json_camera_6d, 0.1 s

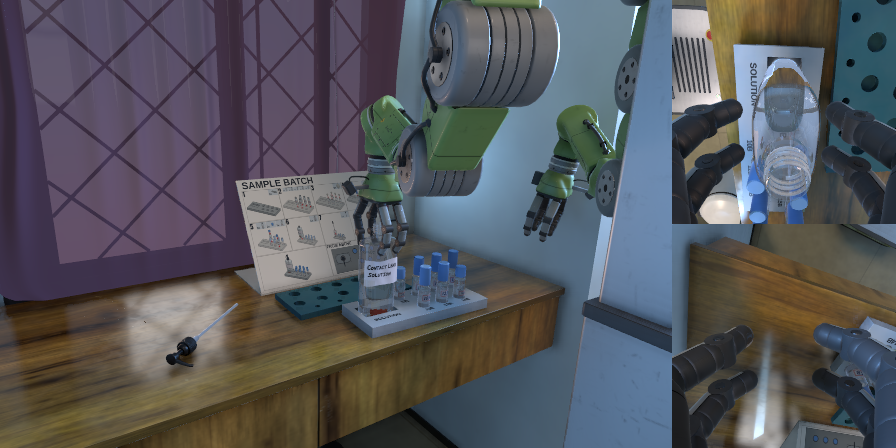R 490 16 1096, -17 92 36, -62 18 -77, 41, tips 19 -29 146, 18 29 147, -18 29 146, -18 -29 146. L 88 40 958, -3 97 25, -49 -23 84, 57, tips 19 36 147, 18 -37 147, -18 -38 147, -18 37 147. Base. Camera 1206, 1 -97 -25
{"right": {"position": [0.490, 0.016, 1.096], "rotation": [0.767, 0.355, -0.534, -0.617, 0.182, -0.766], "gripper": 0.041, "thumb": [0.019, -0.029, 0.146], "index": [0.018, 0.029, 0.147], "middle": [-0.018, 0.029, 0.146], "ring": [-0.018, -0.029, 0.146]}, "left": {"position": [0.088, 0.040, 0.958], "rotation": [-0.869, 0.101, -0.484, -0.493, -0.235, 0.838], "gripper": 0.057, "thumb": [0.019, 0.036, 0.147], "index": [0.018, -0.037, 0.147], "middle": [-0.018, -0.038, 0.147], "ring": [-0.018, 0.037, 0.147]}, "base": [0.000, 0.000, 0.000]}

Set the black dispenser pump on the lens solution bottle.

{"right": {"position": [0.490, 0.016, 1.096], "rotation": [0.767, 0.355, -0.534, -0.617, 0.182, -0.766], "gripper": 0.041, "thumb": [0.019, -0.028, 0.146], "index": [0.018, 0.028, 0.146], "middle": [-0.018, 0.029, 0.146], "ring": [-0.018, -0.029, 0.146]}, "left": {"position": [0.089, 0.015, 0.952], "rotation": [-0.869, 0.101, -0.484, -0.493, -0.233, 0.838], "gripper": 0.051, "thumb": [0.019, 0.032, 0.147], "index": [0.018, -0.032, 0.147], "middle": [-0.018, -0.033, 0.147], "ring": [-0.018, 0.032, 0.146]}, "base": [0.000, 0.000, 0.000]}
